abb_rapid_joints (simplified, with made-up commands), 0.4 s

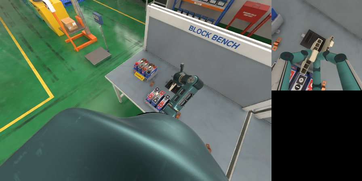R joints 11 26 100 44 -92 91, 628 -20 229, 57 -4 -82, -14 -99 -5, 8, tips 0 -22 152, 6 4 147, -6 4 147. Torso joints 764. Base. Camera 85 36 822, 41 27 -87, 55 -84 0
MoveAbsJ [11.1,26.3,100.0,43.9,-91.9,90.6], v10, fine, tool0;
g_MoveTo 7.8;
Set_thumb [0.0,-22.1,151.7];
Set_index [6.4,3.7,146.6];
Set_middle [-6.2,3.6,146.5];
Set_torso [764.4];
Set_base [0.0,0.0,0.0];

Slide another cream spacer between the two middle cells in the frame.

MoveAbsJ [9.6,15.8,123.8,43.7,-100.6,100.4], v300, fine, tool0;
g_MoveTo 10.6;
Set_thumb [0.0,8.1,134.6];
Set_index [-14.2,-8.1,128.0];
Set_middle [13.8,-8.4,128.6];
